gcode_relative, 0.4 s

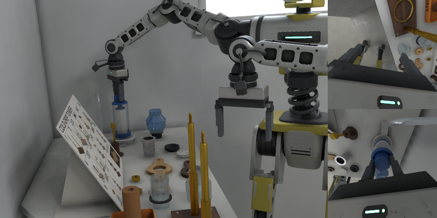R -32 -734 953, 0 0 -100, -56 -83 0, 41. L 396 -77 988, 0 0 -100, 0 -100 0, 110. Base. Camera 1346 215 1307, -85 -46 -24, -46 89 -6

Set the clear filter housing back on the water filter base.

T1 G91 G1 X-0.2 Y0.9 Z-0.2 A0.0 B0.0 C-0.3 S55.9
